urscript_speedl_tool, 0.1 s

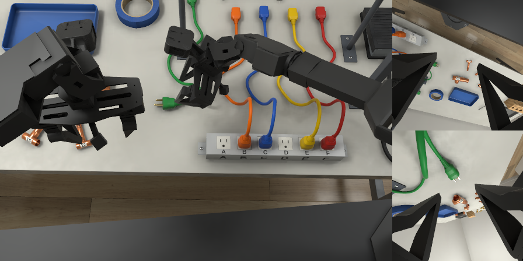R -32 745 400, -60 80 1, -16 -11 -98, 56. L -141 553 221, 2 100 -3, -99 2 -15, 66. Camera 840, 0 93 38, 100 0 0

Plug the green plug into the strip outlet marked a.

speedl(in_tool([0.013, -0.025, 0.067, -0.14, -0.14, -0.46]), a=5) # right
rq_move(50) # right
speedl(in_tool([0.000, 0.000, 0.000, 0.00, 0.00, 0.00]), a=5) # left
rq_move(0) # left
